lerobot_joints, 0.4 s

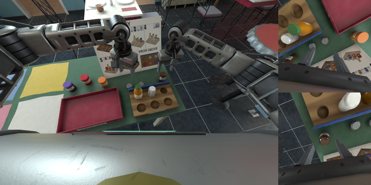R joints 60 31 -66 88 -116 96 -139, 479 -151 116, 0 0 -100, -16 99 0, 66. L joints 78 25 -88 97 -101 88 -136, 429 64 152, 0 0 -100, 47 88 0, 57. Torso joints 477. Base. Head 0 62. Camera 104 0 530, 47 0 -88, 0 -100 0
{"right_j1.pos": 59.7, "right_j2.pos": 31.1, "right_j3.pos": -66.0, "right_j4.pos": 88.3, "right_j5.pos": -116.0, "right_j6.pos": 96.1, "right_j7.pos": -139.0, "right_grip.pos": 60, "left_j1.pos": 78.1, "left_j2.pos": 25.5, "left_j3.pos": -88.1, "left_j4.pos": 97.4, "left_j5.pos": -100.9, "left_j6.pos": 87.9, "left_j7.pos": -136.3, "left_grip.pos": 52, "t1.pos": 476.6, "forward.pos": 0.0, "left.pos": 0.0, "turn_left.pos": 0.0, "pan.pos": 0.0, "tilt.pos": 62.0}

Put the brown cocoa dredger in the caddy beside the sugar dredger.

{"right_j1.pos": 58.9, "right_j2.pos": 31.1, "right_j3.pos": -66.5, "right_j4.pos": 87.8, "right_j5.pos": -116.7, "right_j6.pos": 94.7, "right_j7.pos": -139.3, "right_grip.pos": 60, "left_j1.pos": 77.2, "left_j2.pos": 25.4, "left_j3.pos": -88.8, "left_j4.pos": 96.7, "left_j5.pos": -101.7, "left_j6.pos": 86.9, "left_j7.pos": -138.4, "left_grip.pos": 52, "t1.pos": 476.6, "forward.pos": -0.1, "left.pos": 0.1, "turn_left.pos": 0.0, "pan.pos": 0.0, "tilt.pos": 61.9}
